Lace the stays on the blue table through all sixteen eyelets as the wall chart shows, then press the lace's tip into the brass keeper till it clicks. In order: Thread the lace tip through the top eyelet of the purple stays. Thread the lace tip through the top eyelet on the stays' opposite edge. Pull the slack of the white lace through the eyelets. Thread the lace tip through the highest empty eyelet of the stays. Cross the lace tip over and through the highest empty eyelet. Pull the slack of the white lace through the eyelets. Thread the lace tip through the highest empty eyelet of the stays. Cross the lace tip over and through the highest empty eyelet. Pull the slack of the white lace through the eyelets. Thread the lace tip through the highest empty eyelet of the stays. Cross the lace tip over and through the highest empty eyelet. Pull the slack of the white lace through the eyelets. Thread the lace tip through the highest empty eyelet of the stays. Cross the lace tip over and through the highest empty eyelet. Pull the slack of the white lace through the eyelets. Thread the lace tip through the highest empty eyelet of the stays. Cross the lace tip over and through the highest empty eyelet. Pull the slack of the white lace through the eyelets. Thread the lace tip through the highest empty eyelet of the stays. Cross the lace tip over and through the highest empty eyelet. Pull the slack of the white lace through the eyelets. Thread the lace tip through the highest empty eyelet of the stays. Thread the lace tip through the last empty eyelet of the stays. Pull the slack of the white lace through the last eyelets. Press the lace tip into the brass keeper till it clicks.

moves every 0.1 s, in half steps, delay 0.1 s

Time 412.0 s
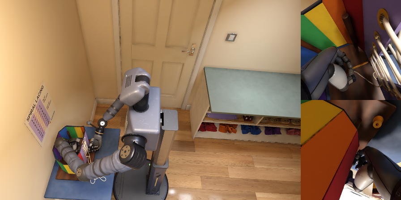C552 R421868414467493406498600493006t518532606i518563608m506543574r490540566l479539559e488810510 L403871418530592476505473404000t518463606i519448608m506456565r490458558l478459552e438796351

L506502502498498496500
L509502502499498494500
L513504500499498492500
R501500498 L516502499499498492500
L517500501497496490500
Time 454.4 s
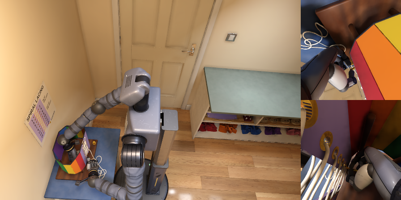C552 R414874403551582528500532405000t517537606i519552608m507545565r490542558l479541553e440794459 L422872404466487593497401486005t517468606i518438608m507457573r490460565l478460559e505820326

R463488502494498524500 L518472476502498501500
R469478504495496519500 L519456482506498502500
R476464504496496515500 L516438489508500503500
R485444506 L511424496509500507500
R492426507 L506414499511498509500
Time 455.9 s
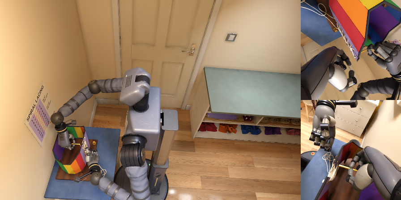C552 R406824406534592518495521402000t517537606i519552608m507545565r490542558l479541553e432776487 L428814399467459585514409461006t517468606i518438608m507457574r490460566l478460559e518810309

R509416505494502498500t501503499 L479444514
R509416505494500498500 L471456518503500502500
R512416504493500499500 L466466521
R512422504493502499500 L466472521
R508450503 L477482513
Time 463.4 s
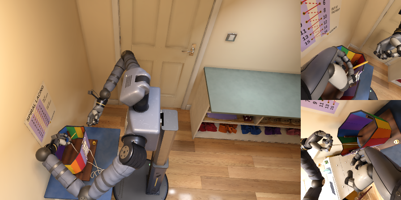C552 R433803429508497400436576493006t517532607i518562608m507544574r490541566l478539560e483759544 L404807406567566533557482419000t518462606i519448608m507456568r490459560l479459554e445795323

R513534503478524460500 L498510526479538527500
R513538503473524459500 L498510529478542528500
R513536500472524458500 L500512530478544526500
R513536500472524458500 L500512530478542526500
R511532499474522462500 L501512531478542526500
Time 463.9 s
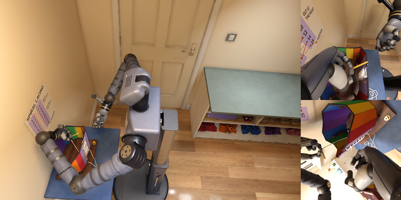C552 R436811430483479404465593486006t517532607i518562608m507544574r490541566l478539560e487766543 L403810411555584496530477407000t518462606i519448608m507456568r490459560l479459554e434787334

R507518501484514478500 L501512531478542526500t500497499m500500499e469462547
R503506500 L502512527479538524500i500504498r500500499e469456537
L501506516488522516500e481470518
R501500498501500498500 L499502504496508505500t500498499i500503498
Lm500500501
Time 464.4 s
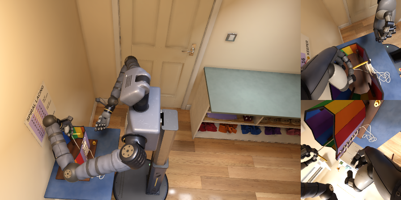C552 R437815430469472409480595477006t517532607i518562608m507544574r490541566l478539560e488770542 L403813417530589466504463407000t518462606i519448608m507456567r490459559l479459554e426778345

R500500497500500500500 Lr500500501
R500500500 Ll500500501
hold
hold
hold
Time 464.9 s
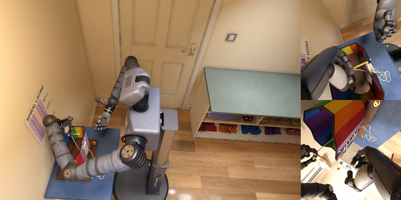C552 R437815430469472409480595478006t517532607i518562608m507544574r490541566l478539560e489769542 L402813417530589466504463407000t518462606i519448608m507456568r490459560l478459555e426778345

hold
R502498497
hold
hold
hold
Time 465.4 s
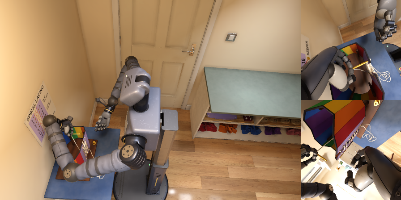C552 R437814430469472409480595477006t517532607i518562608m507544574r490541566l478539560e489770542 L402813417530589466504463407000t518462606i519448608m507456568r490459560l478459555e426778345

hold
Re510508497
hold
hold
Re506504499
hold
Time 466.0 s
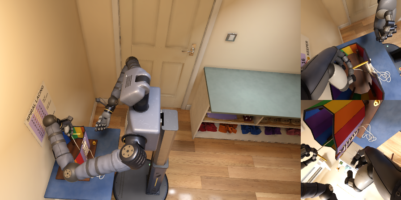C552 R437814430469472409480595477006t517532607i518562608m507544574r490541566l478539560e490771542 L402813417530589466504463407000t518462606i519448608m507456568r490459560l478459555e426778345

hold
hold
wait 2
Le491478488
Le483456479
Le482444478
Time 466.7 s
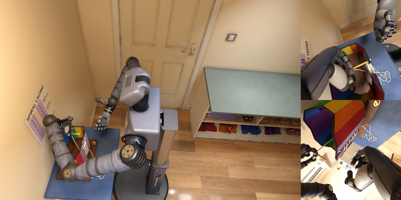C552 R437815430469472409480595477006t517532607i518562608m507544574r490541566l478539560e491771542 L402814417530589466504463407000t518462606i519448608m507456568r490459560l478459555e426776344

Le483444482
Le485442483
Le487444487
Le489446491
hold
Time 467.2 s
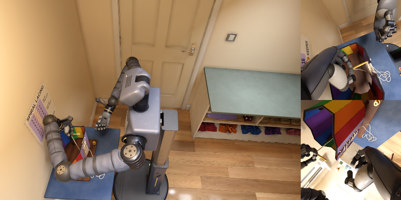C552 R437815430469472409480595477006t517532607i518562608m507544574r490541566l478539560e491771542 L402814417530589466504463407000t518462606i519448608m507456568r490459560l478459555e421761340

hold
hold
R498508499 L500508500
R491550495508500496500 L502552501
R482594494518500493500 L500602503e510544510
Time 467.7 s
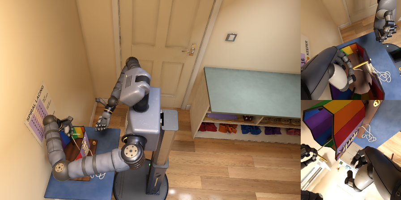C552 R437816430469473409480596478006t517532607i518562608m507544574r490541566l478539560e491771542 L402815417530589466504463407000t518462606i519448608m507456568r490459560l478459555e420758339

R479618491523500490500 L500628503500500500500
R478622493523500490500 L498628503
R478622493523500490500 L500628503
R478620493523500490500 L502626501
R478620493523502490500e478556453 L502622501500500503500t500497499i501503498e523556538
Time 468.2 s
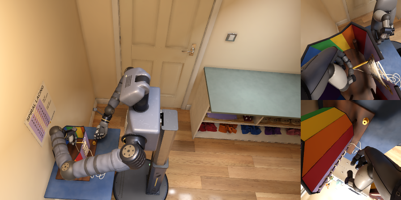C552 R431848427468493406489599497006t517532607i518562608m507544574r490541566l478539560e488788533 L402848418531589466504463407000t518462606i519448608m507456568r490459560l478459555e424773345

R479614491521502489500e475550450 L500614503r500500499l500500499e524550544
R474590485516500492500 L500592503t500496498i501504497m500500499e522542540
R472566478511500496500 L502570501r500499498
R472540471507500498500 L500550500t500497498m500500498l501500499
R476522466 L502538501t500498499i500503498m500500499
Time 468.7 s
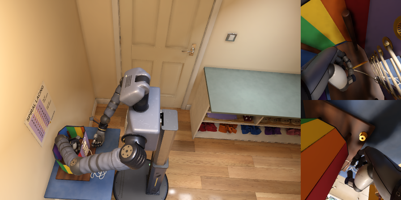C552 R424873423468509406495599511006t517532607i518562608m507544574r490541566l478539560e481800521 L403873418530589466504463407000t517462606i519448608m507456567r490458559l478459554e430786356

R482510468 L503522500m499500500r500501501l501500500
R490506470 Lm499500501l500500501
R496502469 Lm500500502
R499500472
R499498482
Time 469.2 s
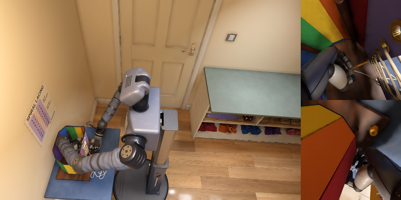C552 R421875414468509406495599512006t517532607i518562608m507544574r490541566l478539560e478806513 L403877418530589466504463407000t517462606i519448608m506456567r490459560l478459554e432789359

hold
hold
hold
hold
hold
hold
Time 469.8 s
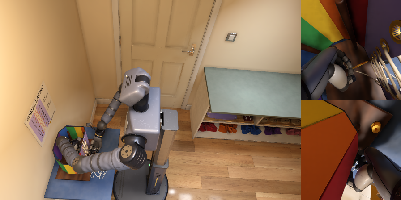C552 R421875413467510406495599512006t517532607i518562608m507544574r490541566l478539560e479807511 L403877418530589466504463407000t517462606i519448608m507456568r490459560l478459554e432789359

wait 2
L502500501501500498500
L506502499501500496500
L510502500499498494500
L513502500499496492500
L516502499497496490500
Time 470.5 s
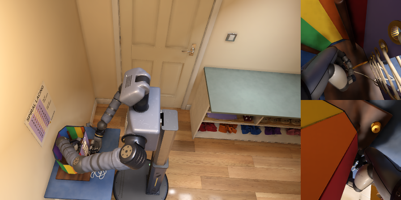C552 R421875413467510406495599512006t517532607i518562608m507544574r490541566l478539560e479807511 L404878418533588466504463407000t517462606i519448608m507456568r490459560l478459554e433789360

L517498501497496490500
L518492503497496490500
R502500501500500497500 L518494503499496489500
R502500504 L518498503499496489500
R501500511499500492500 L519500502497496488500
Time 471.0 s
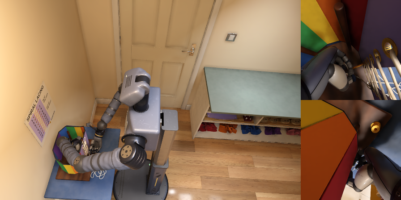C552 R421875413467510406497599512006t517532607i518562608m507544574r490541566l478539560e479807511 L409877418543584466504461408000t517462606i519448608m507456568r490459560l478459554e433790361

R503500515500500487500 L520502500497494488500
R501500518499500484500 L523502500497494488500
R504502518499500484500e477478513 L521502499496496489500
R501500511e484484508 L513500500498498493500
L504500501500498497500
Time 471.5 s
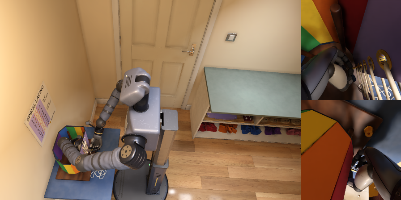C552 R421875417468513406508599511006t517532607i518562608m507544574r490541566l478539560e475803514 L415877419552578466503458409000t517462606i519448608m507456568r490459560l478459554e435791362

hold
Rt500504500i501496500
Rt500505500i501495500
Ri501495500
Rt500498500i500495500
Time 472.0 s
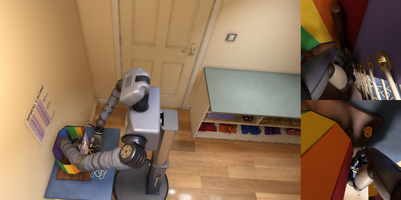C552 R422875417469513406508599511001t517535607i519558608m507544574r490541566l478539560e474802514 L415877419553578466504458409000t517462606i519448608m507456568r490459560l478459554e435791363

Rt500497499i500495500
Ri500495499
Ri501495499
Ri501495499
Ri500499500
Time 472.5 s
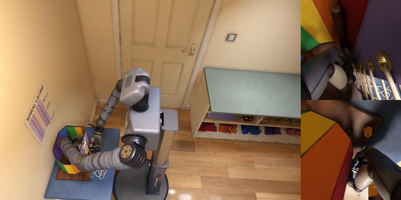C552 R422875417469513406508599511000t517533606i519552608m507544574r490541566l478539560e474802514 L415877419553578466504458409000t517462606i519448608m507456568r490459560l478459554e435791363

Rt500503499i500498498m499500499r500500499l501500499
Rt500504499m500500497r500500497l501500497
Ri501497498
Rm500500497r500500497l500500497
Rt500502499m500500497r500500497
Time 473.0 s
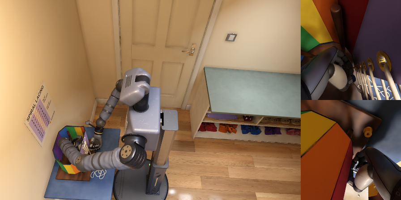C552 R422875417469513406508599511000t517535606i520551607m507544571r490540563l479539557e474802514 L415877419553578466504458409000t517462606i519448608m507456568r490459560l478459554e435791363

Rm500500497l500501498
Rm500500497r500501498 Li500502499
Rr500501498l500501498 Lt500499500i500501500
Ri500497499 Lt500501500i500499500
Rt500501500 Lt500503500i500498500
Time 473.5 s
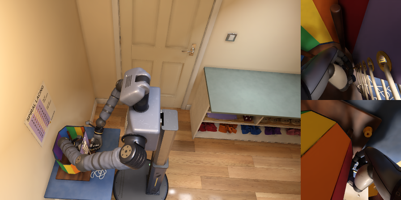C552 R422875417469513406508599511000t517535606i520551607m507544567r490541560l478540554e474802514 L415877419553578466504458409000t517462606i519448608m507456568r490459560l478459554e435791363

Rm500500501r500500501l501500501 Lt500504501i499496500
Lt500505500i499495500
Lt500504501i499492500m500500502r500500502l500500502
Lt500502500
Lm500500502r500500502
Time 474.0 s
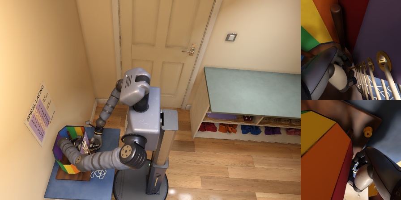C552 R422875417469513406508599511000t517535606i519551608m507544567r490541560l479540555e474802514 L415877419553578466504458409005t517468607i518440608m507456569r490459561l478459555e435791363

Lm500500502r500500502l500500502
R503500500 L498498499m500500502r500500502
R516498502 L489486501501504506500m499500502r500500502
R530494503t501502499i501497498 L478472503501508511500m499500502r500500502l500500501
R539492505 L468466498504514518500m500500502
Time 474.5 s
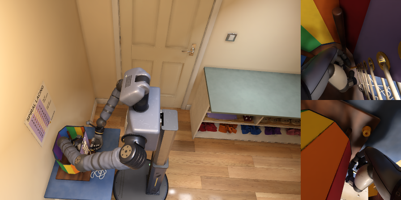C552 R424875417469513406508599511000t517535606i519550608m507544567r490541560l479540555e475802515 L413875419550579465503458409007t517468607i518438608m506456572r490459564l478459558e434791362

R541492506501498498500 L466466491506518522500r500501501
R540492511501494498500 L469454488504518521500m500500501r500501501l501501501e475466460
R538492517500490497500i500497498 L475438486503514515500e473458454
R537490521500484497500 L483412489503508510500e474450449
R536488525499478494500 L493390492502504504500l500501501e478448447
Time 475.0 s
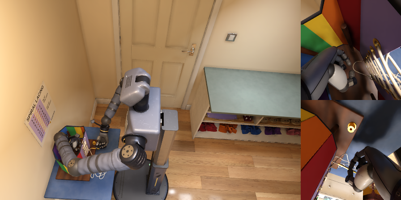C552 R434873421474514405509599512000t518535606i520550607m507544568r490541560l479540555e480800520 L405862416531587463497462408007t517468607i518437608m506456574r490460566l479460559e428783353

R536488528501474493500 L501378493504500501500e479442446
R535486533501474493500e483462525 L509376492507496501500e484442442
R534482534499474492500e493468525 L517376491513492503500e493446431
R529478538499476489500 L525376491519488505500
R525474542497476488500 L527376491524486506500
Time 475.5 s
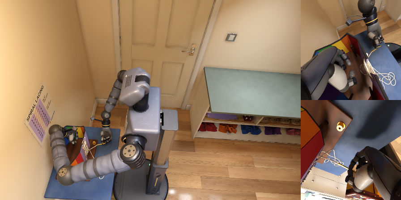C552 R444869429497515401513598515000t518535606i520550607m507544568r490541560l479540555e476790527 L406830415529591471501469405007t517468607i518437608m506456574r490460566l478461560e424768337

R522472547495478486500 L527386491525486507500
R522472550494478485500 L519430495516490505500
R521470552494478485500t500503499i501496498r500500499 L507476498
R518472552494478485500m500500499l500500499 L499498502
R518474549495478486500t500504499m500500498r500501498
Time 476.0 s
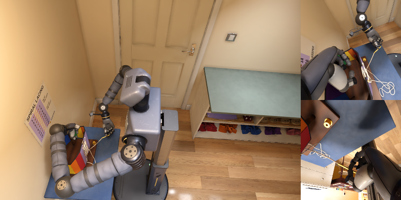C552 R451861442518510402523596514000t518535606i520550608m507544568r490541560l479540554e479784533 L411811414526596486511483402007t517468607i518437608m506456574r490460566l478461560e426761322

R511482529497486490500
R505494509
Rt500503499
Rt500502499i500497498m500500501
Rr500499501
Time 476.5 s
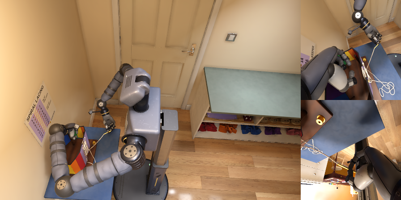C552 R454859447526507404527595515000t518536606i520550608m507544566r490542559l479540554e480781535 L411811414526595486510483402007t517468607i518437608m506456574r490460566l478461560e426761323

Rm500500502l500500501
hold
R499502502 L500500500
L500500500
hold
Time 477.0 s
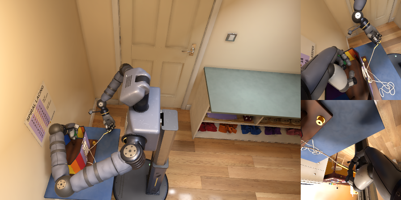C552 R453859447526507404527595515000t518536606i520550608m507544568r490541560l478540554e480781535 L411811414526595486510483402007t517468607i518437608m506456574r490460566l478461560e426761323

hold
hold
Le503514502
Le508536506
Le514558511
Le518566516
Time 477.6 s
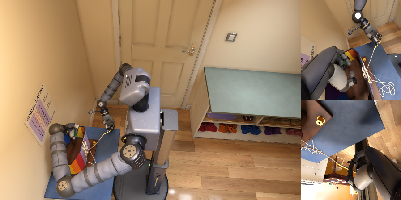C552 R454859447526507404527595515000t518536606i520550608m507544568r490541560l478540554e480781535 L411811414526595486510483402007t517468607i518437608m506456574r490460566l478461560e427765323

Le520564520
L502500501e519560525
Le521560529
Le521556532
hold
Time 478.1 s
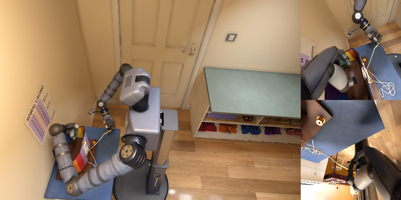C552 R454859447526507404527595515000t518536606i520550608m507544568r490541560l478540554e480781535 L411811414527595486510483402007t517468607i518437608m506456574r490460566l478461560e432782329

L500500500e505514509
hold
hold
hold
Lt501501501i500499502m500500501
Lt501507508i499491510m500501510r500500503l501500501
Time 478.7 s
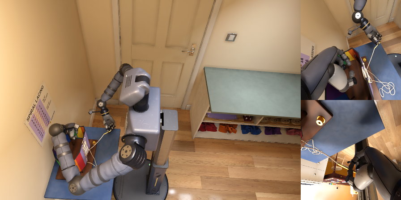C552 R453859447526507404527595515000t518536606i520550608m507544568r490541560l478540554e480781535 L411811414526595486510483402007t517468607i518437608m506456574r490460566l478461560e434786331

Lt501520516i500475517m498489533r499498527l501502514
Lt501534515i501464512m498458547r497473551l499490538
Lt499531508i504470503m498445537r496441548l493458545
Lt498522500m500457515r499443525l492438526
Lt497510498m500478501r500462503l495451504
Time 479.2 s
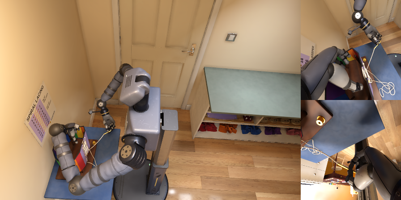C552 R453859447526507404527595515000t518536606i520550608m507544568r490541560l478540554e480781535 L411811414526595486510483402086t518505625i519397625m504411626r487419623l475435608e434786331

Lt498505499i501498500m500488499r501484498l499475493
Ll500490495
hold
R508494506502498501500 L503500500503498500500t500490501i500509501m500506500r500505500l500506503
R537476534506492505500 L516496505510488503500t500488501i500512501m500513500r500512500l500509505
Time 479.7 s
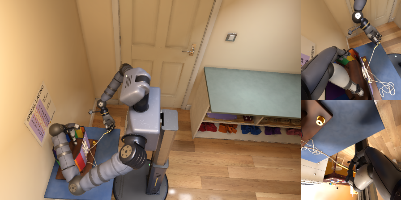C552 R454859447527507404527595515000t518536606i520550608m507544568r490541560l478540554e480781535 L411811414526595486510483402096t515512623i521395624m504394625r488394621l472396603e434786331

R563458562512488507500 L529492508518476506500t500486500i500513500m500513500r500512500l501509504
R579450574515486509500 L538490509521470506500t500488500i500512500m500512500r500512500l501511503
R582448574514484511500 L541490509522470507500t500486500i500513500m500512500r500512500l500513502
R580448573514484508500 L538492509522470507500t500486500i500513500m500512500r500512500l499510500
R579448574514484508500 L535492510524472506500t500487500i500512500m500512500r500512500l499506499
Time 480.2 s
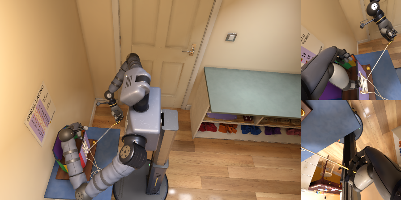C552 R472848464536521409517594529000t518536606i520550608m507544568r490541560l478540554e492765545 L419809417522597508533501406058t515489624i521417625m504415625r488414622l473418611e442793324

R578448576514484508500 L534494511524472506500t500490500i500512500m500512500r500512500l500508499
R579448574514486508500 L537492511521470506500t500491500i500507500m500512500r500512500l500509500
R578448573514486508500 L540492511521470506500t500498500i500505500m500505500r500505500l500504500
R579448571512488507500 L539492512522472507500t500498500i500503500m500504500r500504500l500503500
R579446571506492502500e571398477 L537494511522472507500t500501500i500501500m500501500
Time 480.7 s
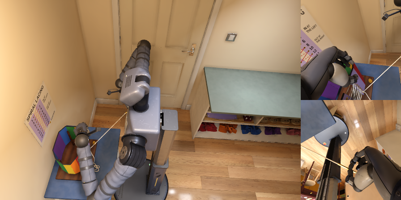C552 R493835484545536418505590543000t518536606i520550608m507544568r490541560l478540554e510738548 L428807421511594533556521420030t515476624i521431625m504431625r488430622l472428609e456802318

R578444573501496498500e571402467 L534498511521472506500t500495499i500502499m500502499
R576442572496500495500e566410460 L531510512519476505500t500498500i500501500m500501500
R579442571493502492500 L529526512516480505500t500497500i500502500
R577442570493504492500 L522548514509486505500t500495499i500503500m500501500
R577442570493504489500 L515568514503494502500t500499500i500501500
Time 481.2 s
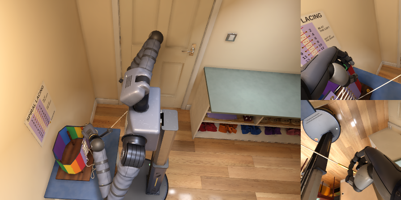C552 R514820503547534419507590542000t518536606i520550608m507544568r490541560l478540554e528712539 L436810425497587549570537439025t515473624i521434625m504433625r488432622l472430609e476813318

R576442572493504489500 L509584512t500502500i500498500m500499500
R576440572492504491500 L504592511
R576440572492504491500e531470466 L506592512m500499500
R577442570493504489500i500496497 L506590512
R577442570493504489500t500503499m500500499 L509592512
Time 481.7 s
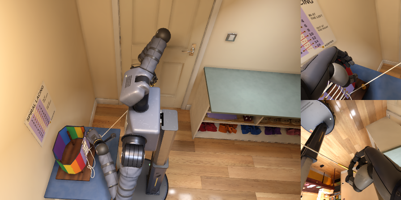C552 R534803522545525415517592536000t518536606i520550608m507544568r490541560l478540554e537699528 L438832428496587550571537440026t515474624i521433625m504432625r488432622l472430609e489816318

R571446565493504492500t500502499i501497497 L506592512
R541468539496502495500 L506592512
R513488513m500500501 L504582511
Rt500502500r500500501 L504550505
hold
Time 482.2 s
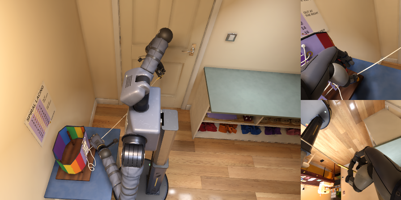C552 R546794532544520413522592532000t518535606i520550607m507544568r490541560l478540554e540697525 L439855432496587550571537440026t515474624i521433625m504432625r488432622l472430609e495818322

hold
hold
hold
hold
hold
L498498499
